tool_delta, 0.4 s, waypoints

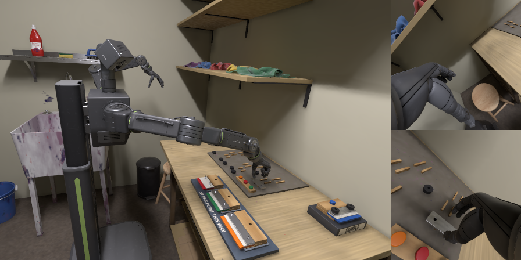R 334 499 878, 1 100 1, 94 -1 33, 38, tips 13 14 105, 20 64 105, 5 64 106, -8 34 56, -18 33 49. L -276 187 1530, 0 100 0, -92 0 -40, 81, tips 13 10 103, 18 -89 104, 3 -90 105, -11 -90 102, -24 -88 86. Base. Camera 559, 2 31 95, 100 -6 0

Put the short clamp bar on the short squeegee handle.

R498500536500500500501t500500500i500499500m500500500r500500499l500500499 L501501500 B500500500
